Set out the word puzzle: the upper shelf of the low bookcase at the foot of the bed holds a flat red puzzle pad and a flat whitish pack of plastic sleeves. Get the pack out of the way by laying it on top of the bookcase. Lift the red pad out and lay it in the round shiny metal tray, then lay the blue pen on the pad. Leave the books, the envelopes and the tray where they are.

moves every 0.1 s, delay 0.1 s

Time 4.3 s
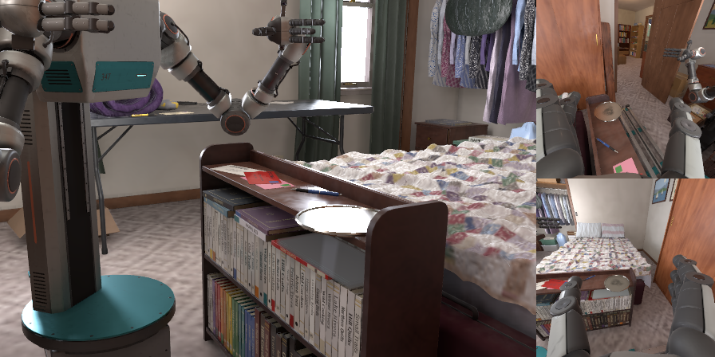C512 R433482467595507530531488405126t500425645i523574647m500574647r477574647e369550492 L511478613503507400400501497126t500576645i523400631m500426647r477400631e471544704

B542464465
B538469469
R499499501 B531476475
B522484482
L499499503 B513491490
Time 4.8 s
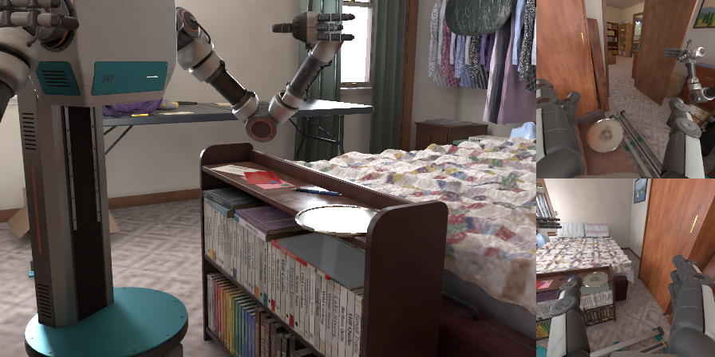C512 R428482437598507519519489403126t500425645i523574647m500574647r477574647e367550469 L523479573491507401400501509126t500576645i523400631m500426647r477400631e494544666

hold
hold
hold
hold
hold
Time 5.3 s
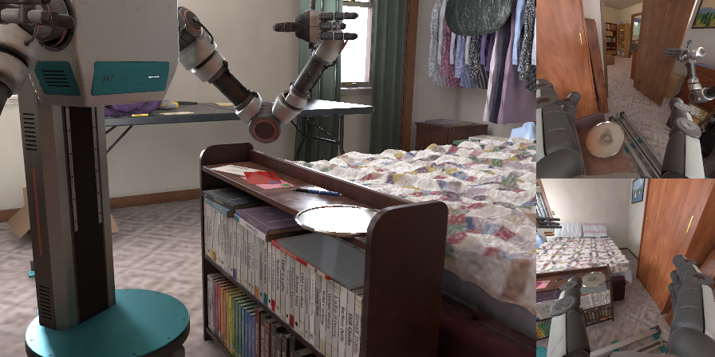C512 R428482435598507518518488402126t500425645i523574647m500574647r477574647e367550466 L524478571491507401400501509126t500576645i523400631m500426647r477400631e497544661

hold
hold
R507504507502500505500 L499499503502499506500
R516510515504501511500t500502500i500498500m500498500r500498500 L497498505505497513500t500498500i500498498m500502500r500498498
R524514523506501517500t500503501i500499500m500499500r500499500 L495497508507496519500t500496501m500506502
